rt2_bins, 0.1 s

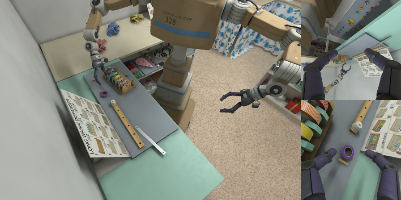R 474 -360 910, 47 55 -69, 85 -6 52, 60, tips 0 -39 146, 0 38 146. L 407 368 1007, 12 -63 -77, 98 18 0, 57, tips 0 37 146, 0 -36 146. Base. Camera 1003 236 1675, -55 -26 -80, -43 90 0

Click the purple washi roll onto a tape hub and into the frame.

0 133 129 126 141 142 108 132 128 128 128 128 128 128 128 128 128 128 128 128 139 128 128 128 128 128 128 128 128 128
